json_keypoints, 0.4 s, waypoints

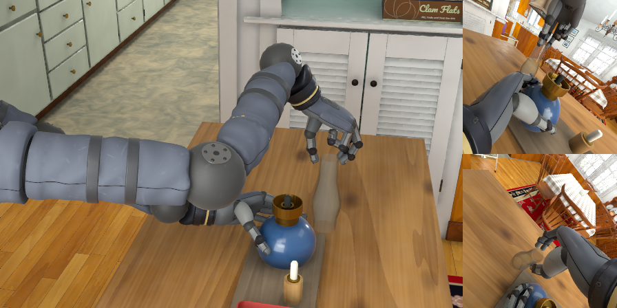R 702 -310 163, 0 0 -100, 82 -57 0, 37, tips 15 18 124, 24 69 125, 5 71 125, -10 42 56, -22 42 51. L 568 -328 58, 23 -91 -34, -97 -20 -13, 96, tips 16 14 122, 22 -97 125, 4 -103 125, -12 -102 121, -28 -94 107. Base. Camera -109 -1003 719, 56 69 -46, 77 -63 0
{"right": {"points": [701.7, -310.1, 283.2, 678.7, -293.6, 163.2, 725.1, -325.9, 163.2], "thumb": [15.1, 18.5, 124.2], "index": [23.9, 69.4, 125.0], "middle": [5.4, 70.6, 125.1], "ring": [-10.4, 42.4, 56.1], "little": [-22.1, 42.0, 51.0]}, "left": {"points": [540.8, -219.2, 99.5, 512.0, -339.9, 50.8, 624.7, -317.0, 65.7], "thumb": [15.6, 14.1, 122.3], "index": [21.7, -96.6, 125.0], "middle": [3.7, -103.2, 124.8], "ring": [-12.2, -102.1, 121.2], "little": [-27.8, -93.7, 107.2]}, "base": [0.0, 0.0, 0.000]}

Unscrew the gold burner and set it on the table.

{"right": {"points": [677.7, -313.8, 312.4, 643.8, -279.0, 192.4, 712.1, -348.0, 192.5], "thumb": [15.0, 0.4, 124.2], "index": [23.9, 92.6, 125.2], "middle": [6.4, 92.6, 125.3], "ring": [-10.4, 40.4, 62.1], "little": [-21.0, 39.3, 57.7]}, "left": {"points": [539.9, -220.2, 98.2, 517.1, -339.8, 50.2, 618.6, -318.9, 63.8], "thumb": [12.9, -28.0, 126.0], "index": [19.0, -71.6, 124.9], "middle": [4.8, -85.1, 124.8], "ring": [-10.6, -94.9, 122.3], "little": [-26.8, -92.3, 107.6]}, "base": [0.2, 0.0, 0.000]}
